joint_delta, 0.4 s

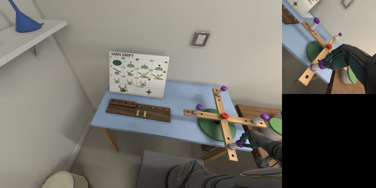R joints 33 -13 -40 135 42 50 -100, 246 -242 171, 8 0 -100, 100 1 8, 3, tips 13 31 105, 17 47 105, 4 47 105. Torso joints 515. Base. Camera 15 171 683, 64 11 -76, 17 -99 0

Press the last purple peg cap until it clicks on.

R489533458525571494402499t500501499i501501501m500501500 B500500500
